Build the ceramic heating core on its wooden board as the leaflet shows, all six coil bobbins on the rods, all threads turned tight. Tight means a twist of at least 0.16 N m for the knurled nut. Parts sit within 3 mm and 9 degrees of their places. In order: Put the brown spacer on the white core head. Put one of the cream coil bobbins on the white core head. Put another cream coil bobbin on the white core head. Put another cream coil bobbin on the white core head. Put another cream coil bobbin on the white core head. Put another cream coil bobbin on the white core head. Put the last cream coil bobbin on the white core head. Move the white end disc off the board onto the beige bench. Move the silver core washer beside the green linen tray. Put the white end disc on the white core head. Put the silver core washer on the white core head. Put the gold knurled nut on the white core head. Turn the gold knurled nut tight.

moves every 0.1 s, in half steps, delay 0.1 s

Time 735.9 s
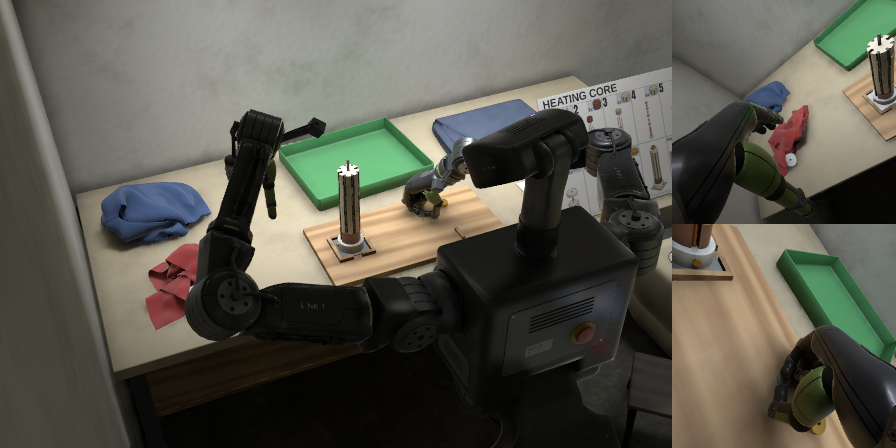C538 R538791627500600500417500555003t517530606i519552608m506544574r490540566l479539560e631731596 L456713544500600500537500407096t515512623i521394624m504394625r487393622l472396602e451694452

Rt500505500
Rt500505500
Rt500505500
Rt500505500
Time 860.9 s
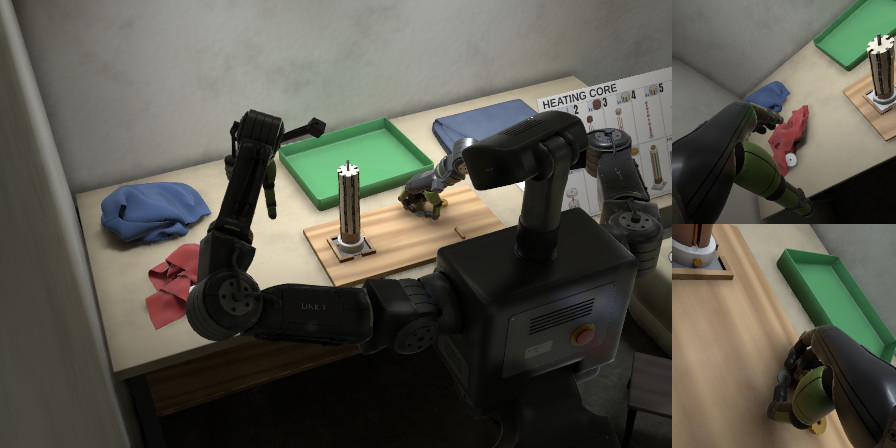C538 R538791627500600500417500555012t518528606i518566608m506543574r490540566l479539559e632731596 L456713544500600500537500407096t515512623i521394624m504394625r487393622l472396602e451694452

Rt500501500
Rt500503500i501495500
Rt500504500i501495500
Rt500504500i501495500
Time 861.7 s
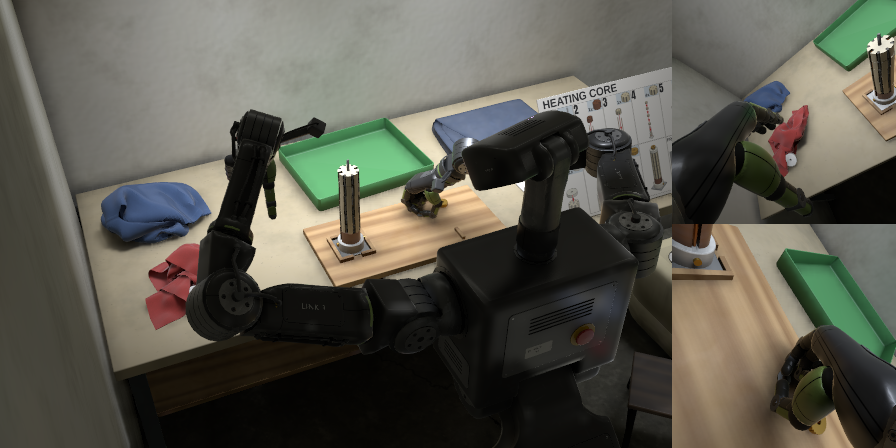C538 R538791627500600500417500555000t518535607i519555608m506543574r490540566l479539559e632731596 L456713544500600500537500407096t515512623i521394624m504394625r487393622l472396602e451694452

Rt500501499i500498499m500500499
Rt500503498i501497498m500500497r500500497l500500497
Rt500503498i501496498
Rm500500497
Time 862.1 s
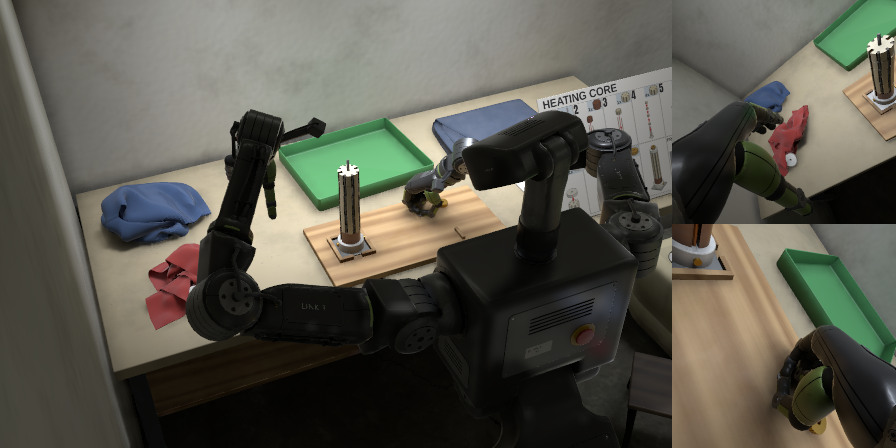C538 R538791627500600500417500555000t518538605i520550607m507543572r490540564l479540557e632731596 L456713544500600500537500407096t515512623i521394624m504394625r487393622l472396602e451694452

Rm500500497r500500497l500500498
Rt500501500i500499500m500500497l500500498
R501496498
R501484498t500498501i499504500m500499500r499500500
R503472500t500492501i498513501m500500502r500500502l500500502
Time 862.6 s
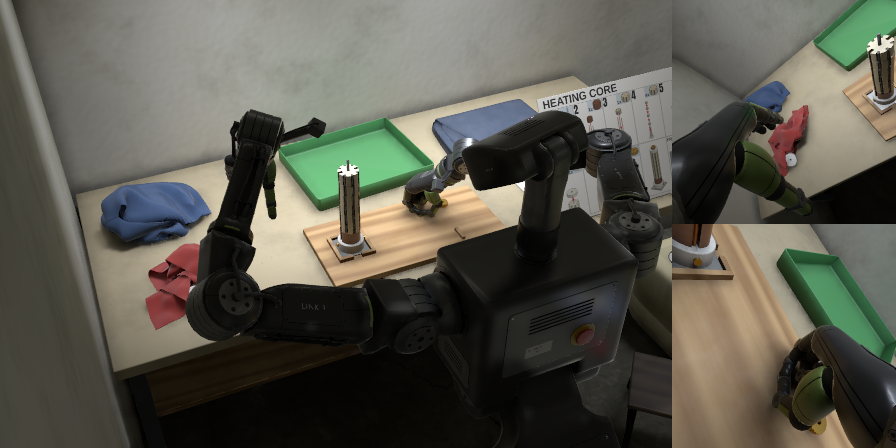C538 R538791627500600500417500555000t518538606i520550607m507543569r491540561l479540555e632731596 L456713544500600500537500407096t515512623i521394624m504394625r487393622l472396602e451694452

R503464500t499487501i497519501m500501504l500500504
R504462498i498516501r500500502e500476500 Le502500501
R504464498t500492501i499509500m500500502r500500502l501499502
R501468498t500497500m500500502r500500502l500500501
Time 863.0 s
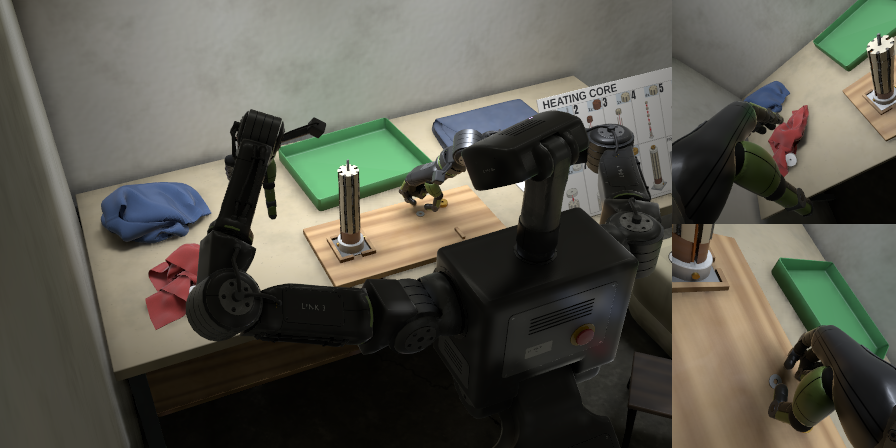C538 R538785627500600500417500555014t517527607i517567608m507544572r490540563l478539558e632728596 L456713544500600500537500407096t515512623i521394624m504394625r487393622l472396602e451694452

R501480498r500500502
Rl500500501
R503498500
hold
R501500498
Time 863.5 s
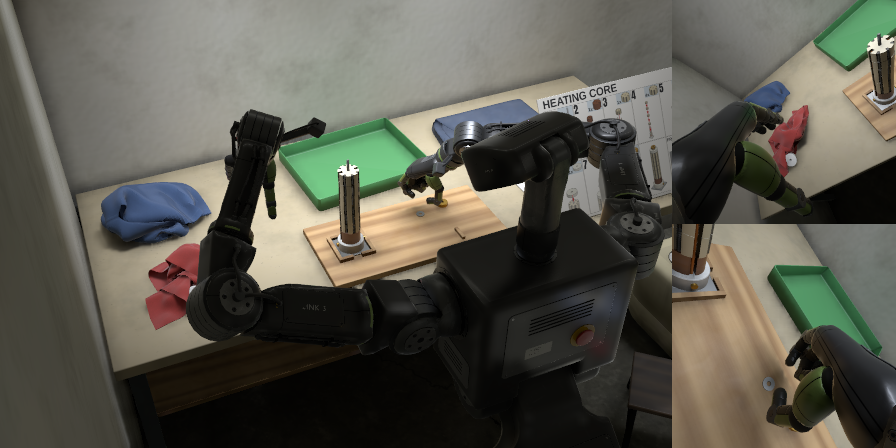C538 R538781627500600500417500555018t517524607i517570608m507544574r490540566l479539560e632726596 L456713544500600500537500407096t515512623i521394624m504394625r487393622l472396602e451694452

R503514500
R503530500
R504538498
R503536500
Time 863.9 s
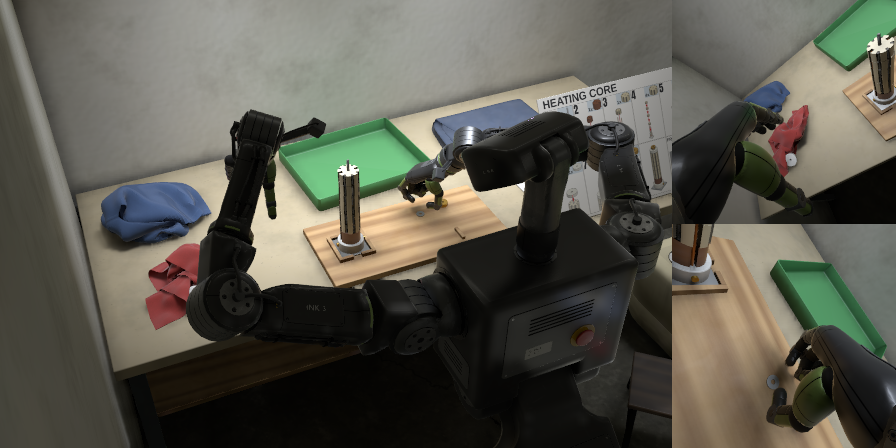C538 R538785627500600500417500555018t517524607i517570608m507544574r490540566l479539560e632727596 L456713543500600500537500407096t515512623i521394624m504394625r487393622l472396602e451694452

R503528500
R501518498
hold
R503500500
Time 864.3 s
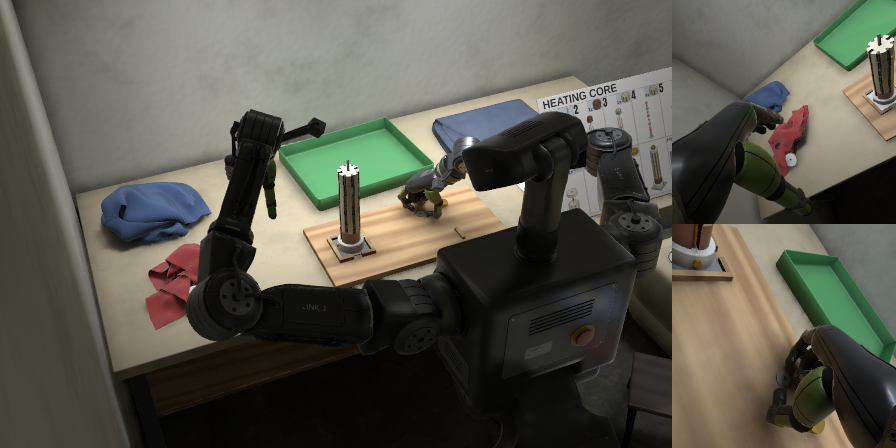C538 R538791627500600500417500555018t517524607i517570608m507544574r490540566l479539560e632731596 L456713544500600500537500407096t515512623i521394624m504394625r487393622l472396602e451694452

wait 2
Rt501505500i501495500
hold
Rt500505500i500495500
Ri500495500
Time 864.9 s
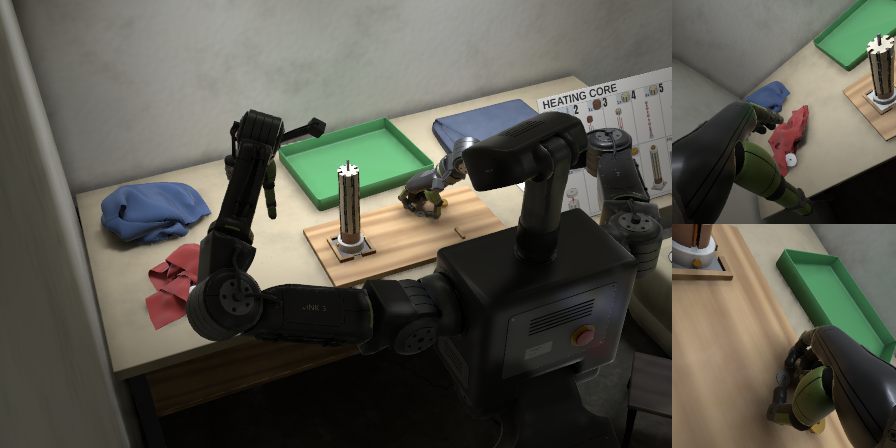C538 R538791627500600500417500555012t518528607i518566608m507544574r490540566l479539560e632731596 L456713544500600500537500407096t515512623i521394624m504394625r487393622l472396602e451694452

Ri501495500
Rt500501500i501495500
Rt500502500i500495500
Rt500504500i500495500
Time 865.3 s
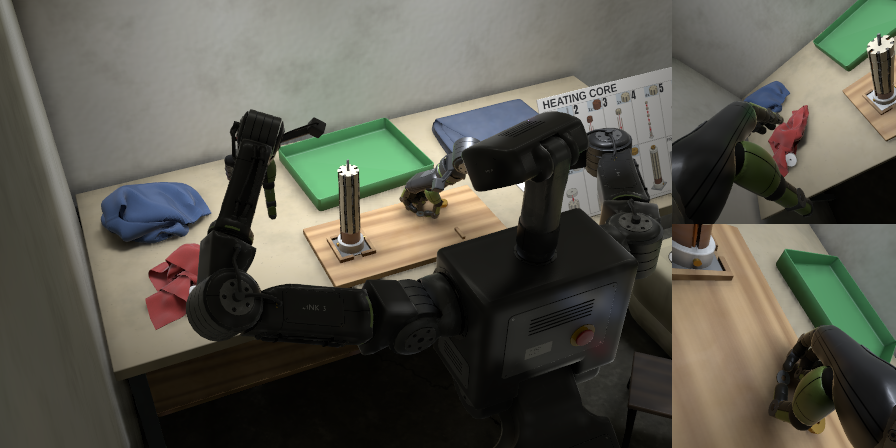C538 R538791627500600500417500555008t517530607i518561608m507544574r490540566l479539560e632731596 L456713544500600500537500407096t515512623i521394624m504394625r487393622l472396602e451694452

Rt500504500i500495500
Rt500504500i501495500
Rt500504500i501495500
hold
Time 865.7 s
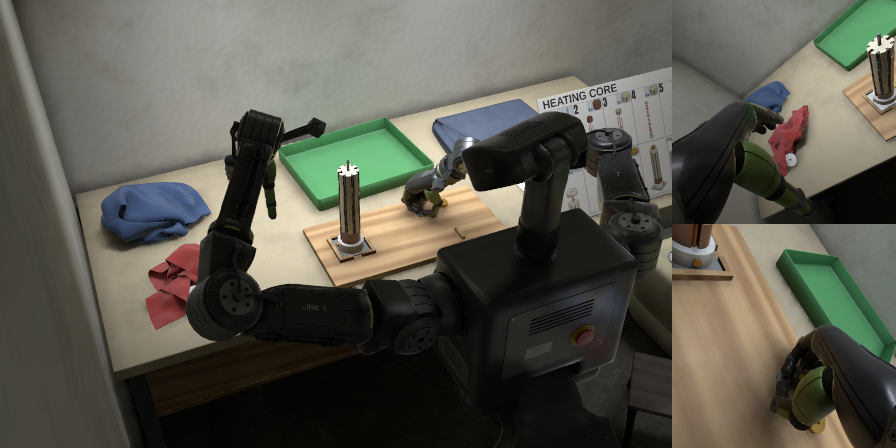C538 R538791627500600500417500555000t517534607i519554608m507544574r490540566l479539560e632731596 L456713544500600500537500407096t515512623i521394624m504394625r487393622l472396602e451694452

Rt500503499i500497499
Rt500503499
Rt500503500
Rt500504500
Rt500505500
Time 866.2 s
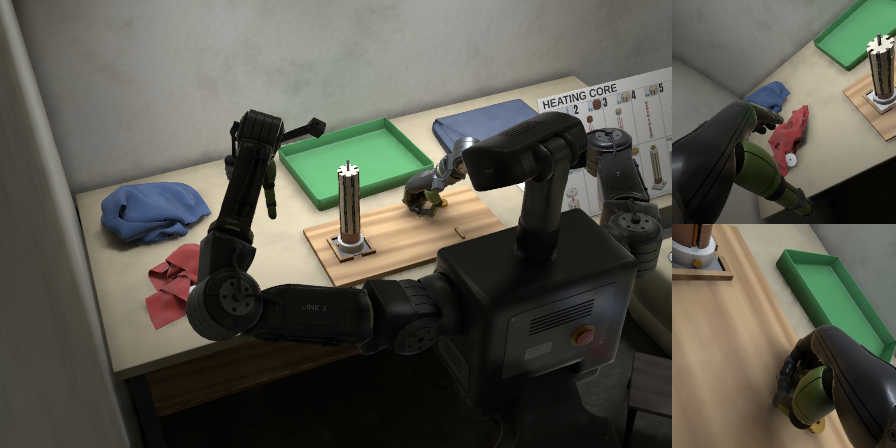C538 R538791627500600500417500555000t517539607i519551608m507544574r490540566l479539560e632731596 L456713544500600500537500407096t515512623i521394624m504394625r487393622l472396602e451694452

Rt500501499i500498499
Rt501502498i501497498m500500498r500500498l500500498
hold
R504486498t500498500i500502500
R504472498t499490501i498512501m500500501r500500501l501500500
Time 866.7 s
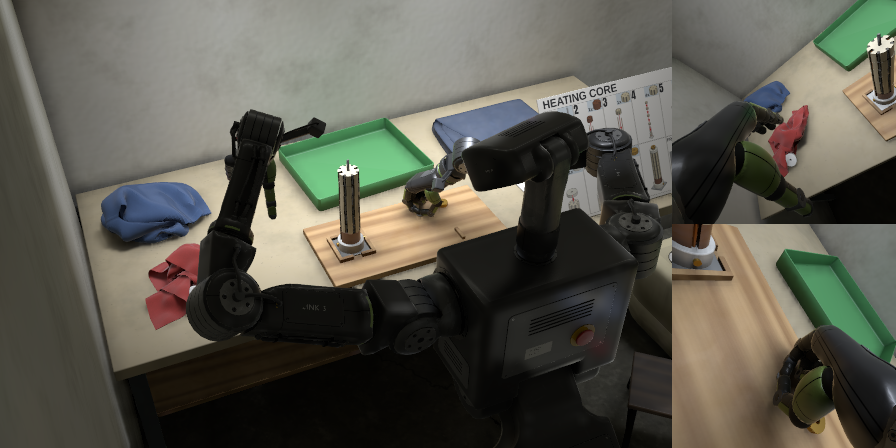C538 R538791627500600500417500555000t518540606i520551607m507544572r490540564l478539558e632731596 L456713544500600500537500407096t515512623i521394624m504394625r487393622l472396602e451694452

R501462498t499486500i498517500m500500502r500500502l500500502
R501462498i498516500e500476500 Le501500498
R501464498t500492500l500500501
R503468500t500496500
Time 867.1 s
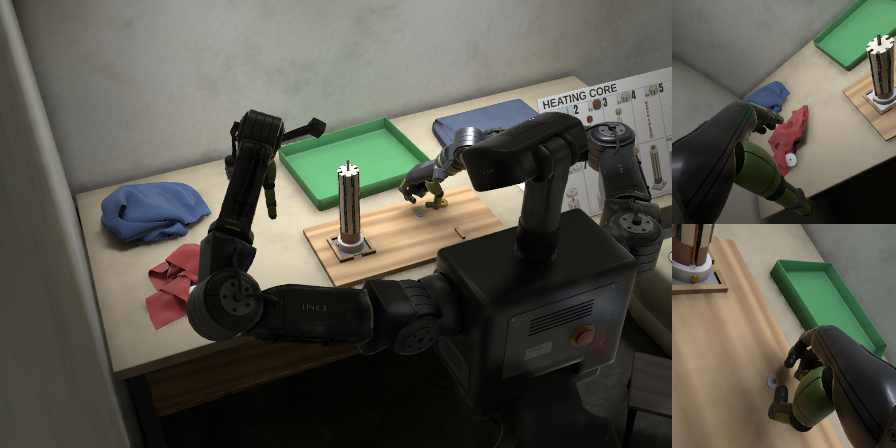C538 R538784627500600500417500555015t517527606i517568608m507544574r490540566l478539560e632727596 L456713543500600500537500407096t515512623i521394624m504394625r487393622l472396602e451694452

R503480500
R503492500
hold
hold
R501514498
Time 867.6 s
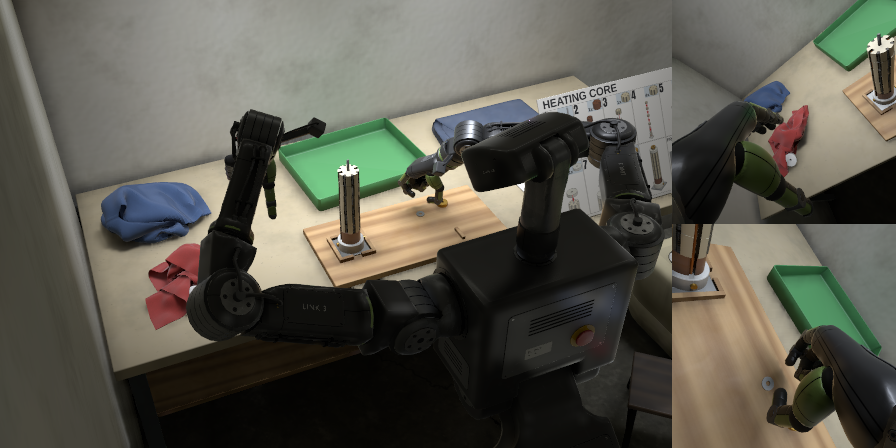C538 R538780627500600500417500555018t517524606i517570608m507544574r490540566l479539560e632725596 L456713544500600500537500407096t515512623i521394624m504394625r487393622l472396602e451694452

R501532498
R503540500
R503538500
R501528498
